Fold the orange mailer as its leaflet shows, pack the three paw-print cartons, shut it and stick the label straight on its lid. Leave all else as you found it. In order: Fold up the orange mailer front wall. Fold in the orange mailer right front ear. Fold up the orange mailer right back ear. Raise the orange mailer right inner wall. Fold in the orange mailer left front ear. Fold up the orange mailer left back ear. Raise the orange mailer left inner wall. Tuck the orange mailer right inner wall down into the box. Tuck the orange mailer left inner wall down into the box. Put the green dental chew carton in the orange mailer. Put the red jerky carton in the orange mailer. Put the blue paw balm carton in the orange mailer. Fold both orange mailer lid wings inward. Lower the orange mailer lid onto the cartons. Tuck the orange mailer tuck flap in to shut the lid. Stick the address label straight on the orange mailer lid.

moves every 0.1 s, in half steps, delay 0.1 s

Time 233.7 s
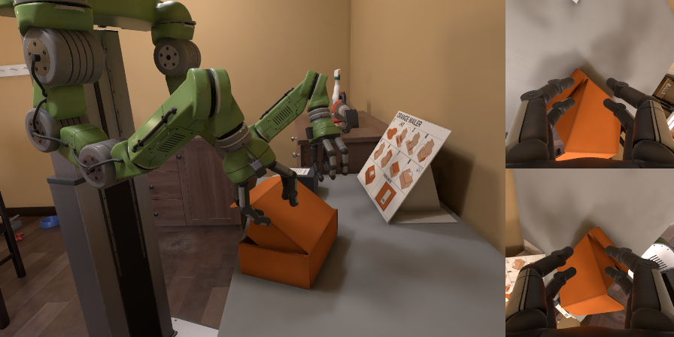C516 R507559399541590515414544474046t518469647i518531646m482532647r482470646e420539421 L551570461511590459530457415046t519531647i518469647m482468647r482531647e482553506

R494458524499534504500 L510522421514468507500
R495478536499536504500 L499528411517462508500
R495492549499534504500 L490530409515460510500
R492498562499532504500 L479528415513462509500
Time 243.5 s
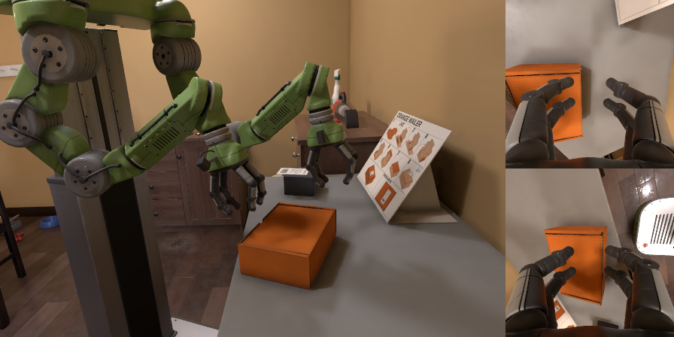C516 R490571423528595487415531542046t518469647i518531646m482531647r482469647e405549429 L548569451519598491588479457047t519531647i518468647m482469647r482531647e481547494

hold
B499502500
B494506500
B487513500
B480520500
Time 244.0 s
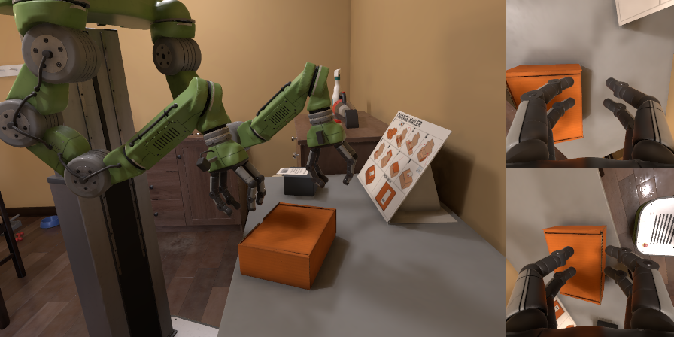C516 R489572425528595487415530542046t518469647i518531646m482531647r482469647e403549433 L547570453519598491588479457047t519531647i518468647m482469647r482531647e479547497

B473527500
B466533500
L498496507 B461539500
B457543500
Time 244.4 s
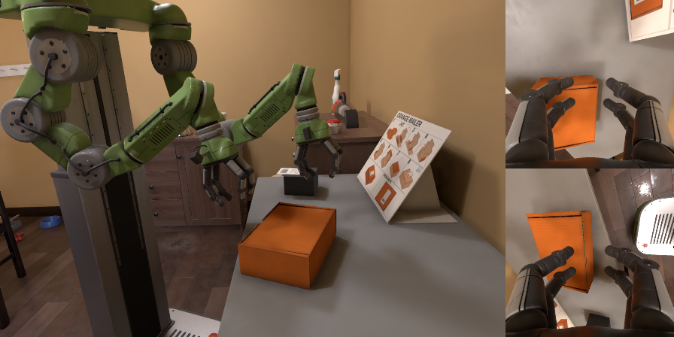C516 R482571440528595487415531542046t518469647i518531646m482531647r482469647e398548444 L541569469519598491588479457047t519531647i518468647m482469647r482531647e474547509

B454546500
B451549500
B450550500
B450551500
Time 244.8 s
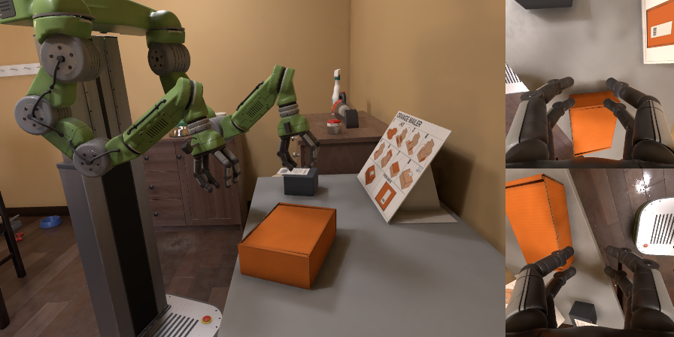C516 R470571469528595487415531542046t518469647i518531646m482531647r482469647e385549476 L529569498519598491588479457047t519531647i518468647m482469647r482531647e462547540

B451549500
B453547500
B456543500
B461539500
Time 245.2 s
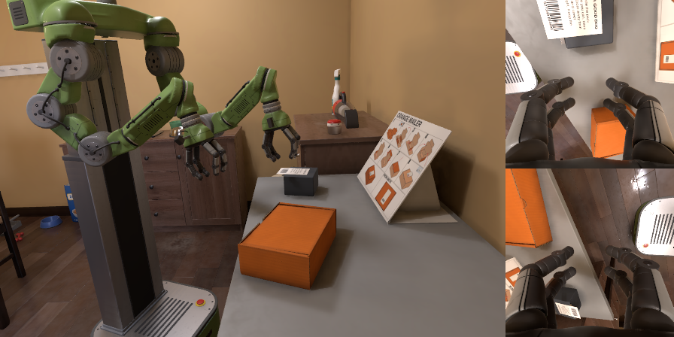C516 R461571493528595487415531542046t518469647i518531646m482531647r482469647e377549496 L519569522519598491588479457047t519531647i518468647m482469647r482531647e453547560

B466534500
B472529500
B478522500
B485514500
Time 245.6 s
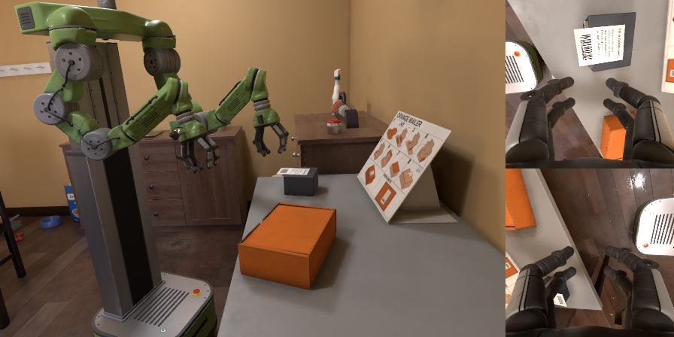C516 R453571512528595486415531542046t518469647i518531646m482531647r482469647e368549518 L512569541519598491588479457047t519531647i518468647m482469647r482531647e445547582

B492507500
hold
hold
hold
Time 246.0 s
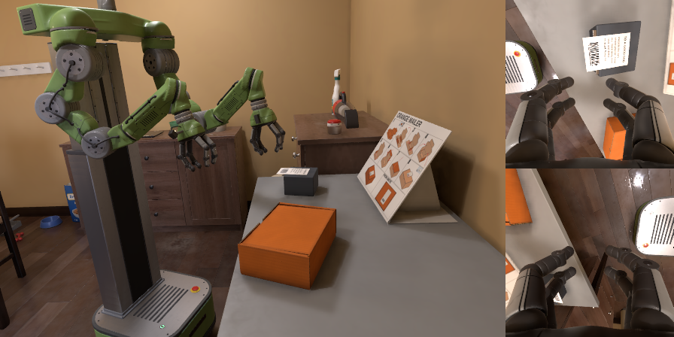C516 R452571514528595487415531542046t518469647i518531646m482531647r482469647e367549521 L510569543519598491588479457047t519531647i518468647m482469647r482531647e443547585

hold
hold
hold
hold
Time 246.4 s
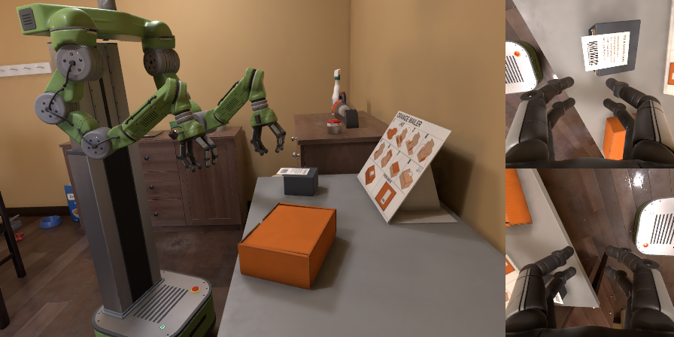C516 R452571514528595487415531542046t518469647i518531646m482531647r482469647e367549521 L511569543519598491588479457047t519531647i518468647m482469647r482531647e443547585

hold
hold
R525500487504468515500t500504500i500496500m500496500r500504500 L501498556498500494500
R548500477508436529500t500505500i500495500m500495500r500505500 L502496613496500486500
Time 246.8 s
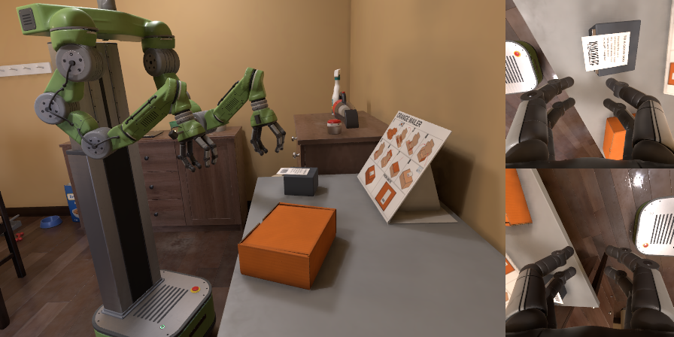C516 R454572513525596490410527536044t518470647i518530646m482530647r482470647e370547521 L511569546521597491588477457047t519531647i518468647m482469647r482531647e442548587

R551498482507422535500t500505500m500495500r500506500 L504496640494500485500
R543498499501420535500t500505500i500495500m500495500r500506500 L505494635494500485500
R540498516497418536500t500505500i500495500m500495500r500505500 L505496625496500486500
R538498533493418535500m500496500 L503496611498500486500
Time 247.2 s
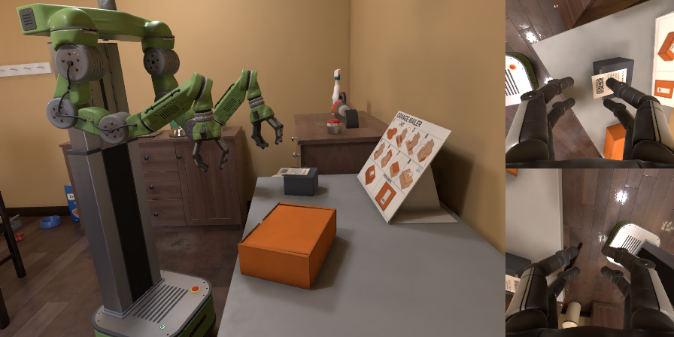C516 R463572512500600500402500480031t518477647i518524646m482524647r482477647e390532518 L512568574531594486584466459047t519531647i518468647m482469647r482531647e435556601

R539500543486420533500t500507498i500491497m500490497r500510497e587440522 L502496591499500490500
R540502547482422532500t500501500i500499500m500498500r500501500 L499498573498500492500
R539502545478426527500 L501498556498500494500
R538502542473426524500 L500498546498498494500
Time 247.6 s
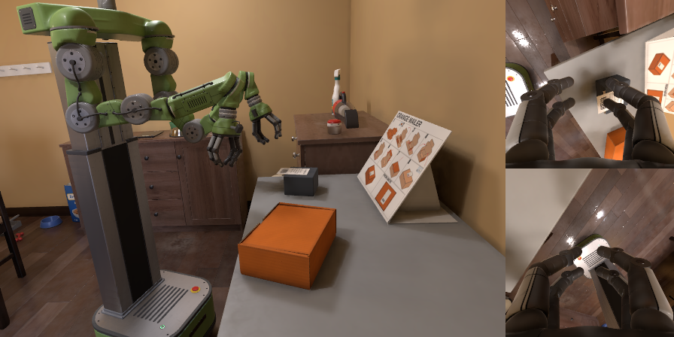C516 R471572521481596482430474433024t518480646i518520646m482519646r482481646e407520525 L513568589537592484582460459047t519531647i518468647m482469647r482531647e430559608

R538502540470424518500i500501501e548490553 L498498540
R537502538469424515500m500501500e533510555 L499496535499500496500e490498511
R537502538470428510500e518520551 L499496533501500496500e490496511
R537502538473432507500e504526545 L498496532501500496500e490500511
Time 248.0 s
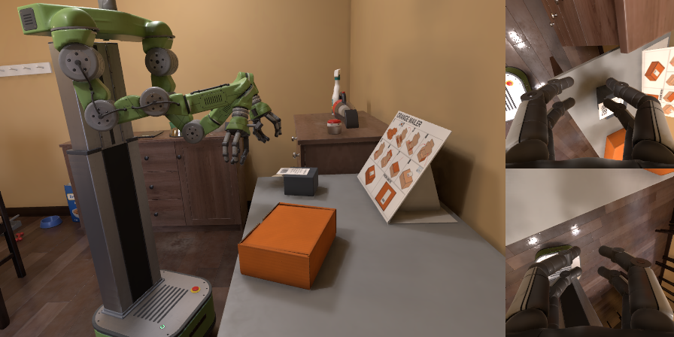C516 R480572528487587452477450416026t518480647i518521647m482521646r482479647e415519536 L514567598540590484581457460047t519531647i518468647m482469647r482531647e428559610

R535506538476434502500e491536538 L498498530499500496500e494504510
R536502540477434498500 L499498525499500496500
R534504541476434494500 L498496523499500496500
R534504541474432488500 L497496521
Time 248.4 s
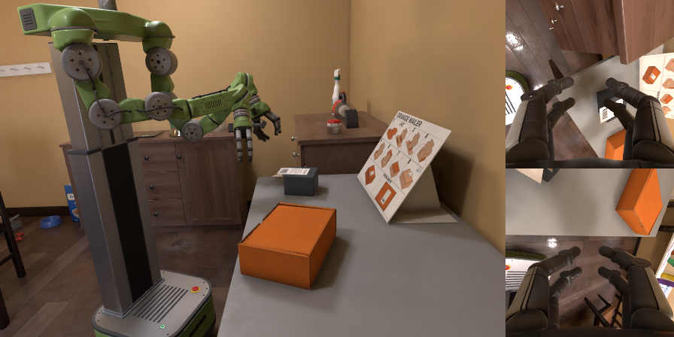C516 R489572537513577437516436425026t518480647i518521647m482521646r482479647e411525543 L514567604542589483580455460047t519531647i518468647m482469647r482531647e427559612

R534506541473430483500 L499496519499500496500
R534506543471426479500 L498498517
R534506541472422472500 L499498513
R536506540473420468500 L498498509
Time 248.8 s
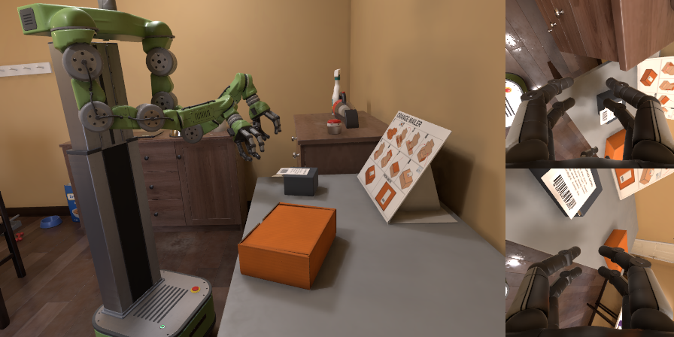C516 R499573546555559441539419456026t518479647i518521647m482521646r482479647e399536542 L514567607544588482579453460047t519531647i518468647m482469647r482531647e427560613

R536506540474418464500 L497498505
R533506539476420463500 L497498503
R517504526485446475500
L498498501499500498500
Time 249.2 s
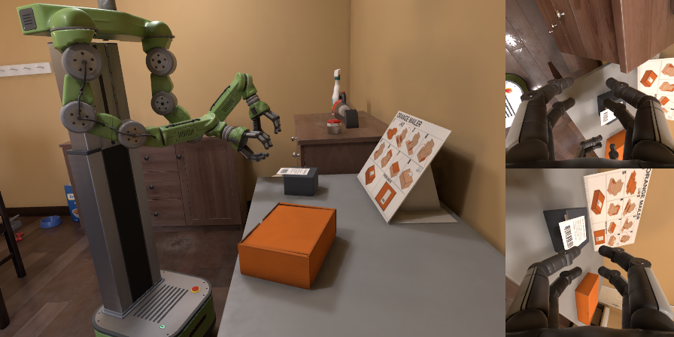C516 R506573554588536469534407489026t518479647i518521647m482521646r482479647e386546533 L514567608544588483579453460047t519531647i518468647m482469647r482531647e427560614

hold
hold
hold
hold
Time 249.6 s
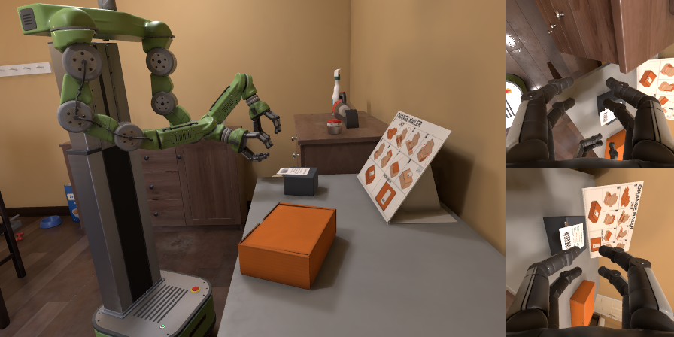C516 R507573555589535471533406490026t518479647i518521647m482521646r482479647e385547533 L514567609544588482579453460047t519531647i518468647m482469647r482531647e426560614

hold
hold
hold
R499498496 L497498497
hold
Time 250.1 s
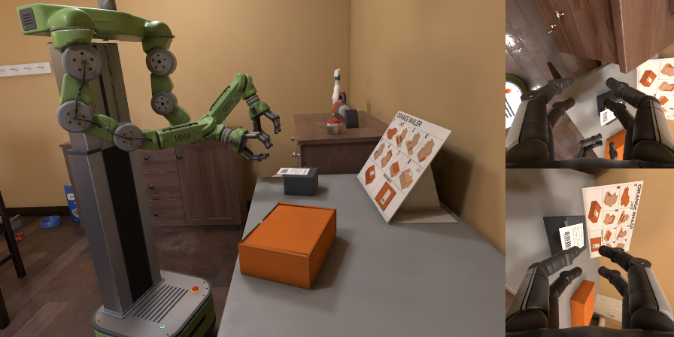C516 R507573554589535471533406490026t518479647i518521647m482521646r482479647e385547533 L514567608544588482579453460047t519531647i518468647m482469647r482531647e426560614

hold
hold
R491550505493502475500
R488596509485502452500
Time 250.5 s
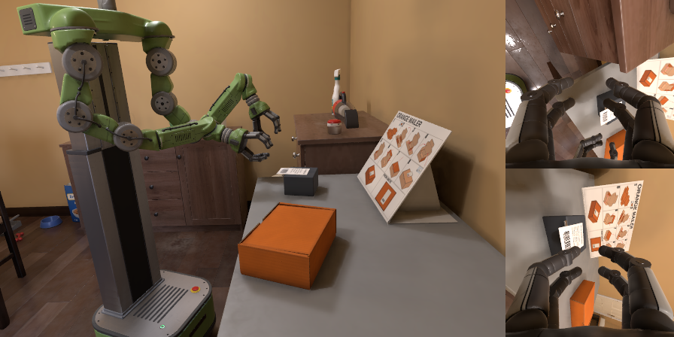C516 R507576554591529469527404491026t518479647i518521647m482521646r482479647e385549533 L514567608544588482579453460047t519531647i518468647m482469647r482531647e426560614

R494602510485498452500
R511570503490496463500
R523544494494498479500
R530522490497498490500
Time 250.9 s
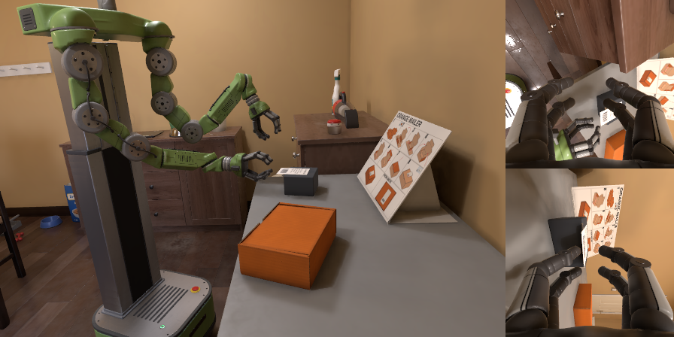C516 R508591555595502469502400499026t518479647i518521647m482521646r482479647e388557536 L514567608544588482579453460047t519531647i518468647m482469647r482531647e426560614

R532506487
R529502486
R528498488
R524498489
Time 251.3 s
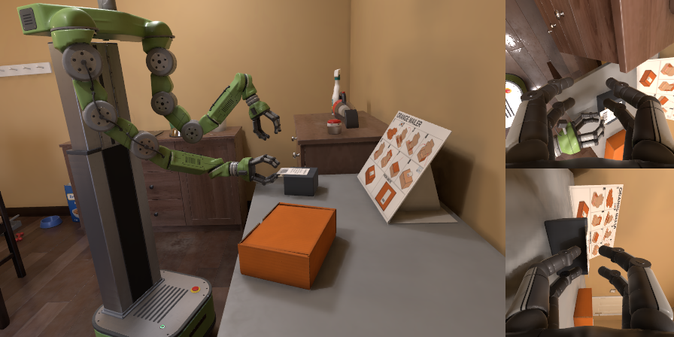C516 R515593553595499469499400499026t518479647i518521647m482521646r482479647e396556538 L514567608544588482579453460047t519531647i518468647m482469647r482531647e426560614

R513500494
hold
R498498499
hold
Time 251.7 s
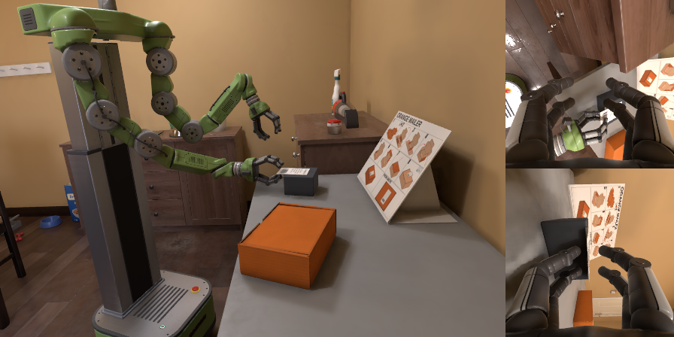C516 R518593552595500469500400499026t518479647i518521647m482521646r482479647e399555539 L514567608544588482579453460047t519531647i518468647m482469647r482531647e426560614

Rt500503500i500497500m500498500r500503500
Rt500505500i500495500m500495500r500505500
Rt500505500i500495500r500505500
Rt500505500i500494500m500495500r500505500
